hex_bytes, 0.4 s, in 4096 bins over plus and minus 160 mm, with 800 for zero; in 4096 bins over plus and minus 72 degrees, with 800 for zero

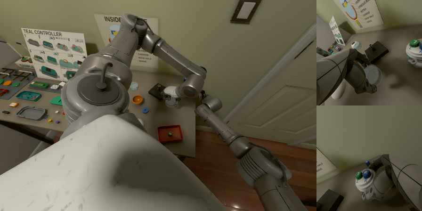R 197 598 565, -75 47 46, 52 0 85, 65, tips 11 6 134, 26 87 135, 7 88 135, -11 47 60. L 75 556 434, 0 100 0, 75 0 -66, 59, tips 12 -11 134, 26 -86 135, 7 -86 135, -11 -47 60. Base. Head 50 54. Camera 625, 0 81 58, 100 0 0

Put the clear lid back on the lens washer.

8008008008008008008408008037F480080080080080080080080080096D8196968097FF628924800800800800800800800800800800800800800800800800800
